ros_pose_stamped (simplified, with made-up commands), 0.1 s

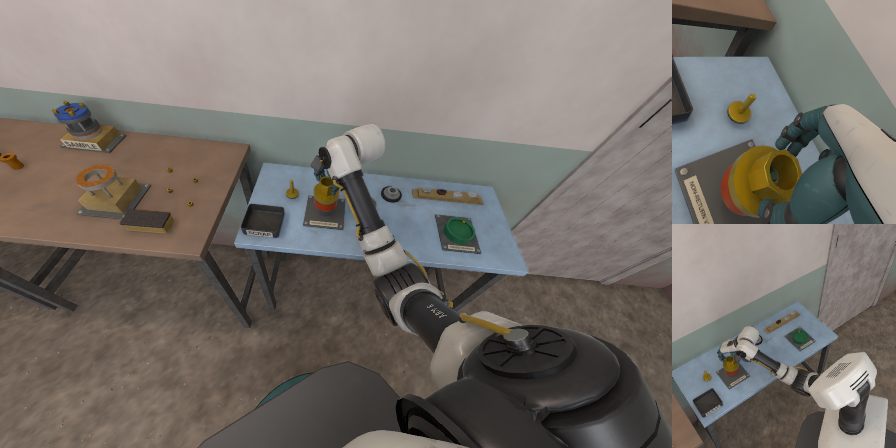R 598 -325 133, 0 0 -100, 100 5 0, 52, tips 15 13 124, 24 80 125, 7 81 125, -10 40 65, -21 38 58. Base. Head -30 45. Camera 137 -45 656, 49 -35 -80, -49 -87 8
pose: {position: {x: 0.5977, y: -0.3248, z: 0.1331}, orientation: {x: -0.690, y: -0.724, z: -0.002, w: 0.000}}
gripper: {position: 0.0523}
thumb: {thumb_x: 0.0148, thumb_y: 0.0131, thumb_z: 0.1241}
index: {index_x: 0.0238, index_y: 0.0802, index_z: 0.1253}
middle: {middle_x: 0.0067, middle_y: 0.0805, middle_z: 0.1249}
ring: {ring_x: -0.0098, ring_y: 0.0401, ring_z: 0.0654}
little: {little_x: -0.0214, little_y: 0.0382, little_z: 0.0583}
base: {forward: 0.0000, left: 0.0000, turn_left: 0.000}
head: {pan: -0.525, tilt: 0.787}

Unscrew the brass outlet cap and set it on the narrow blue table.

pose: {position: {x: 0.5975, y: -0.3250, z: 0.1313}, orientation: {x: -0.835, y: -0.550, z: 0.003, w: 0.003}}
gripper: {position: 0.0522}
thumb: {thumb_x: 0.0151, thumb_y: 0.0126, thumb_z: 0.1242}
index: {index_x: 0.0233, index_y: 0.0807, index_z: 0.1248}
ring: {ring_x: -0.0099, ring_y: 0.0401, ring_z: 0.0653}
little: {little_x: -0.0211, little_y: 0.0389, little_z: 0.0587}
base: {forward: 0.0001, left: 0.0000, turn_left: 0.000}
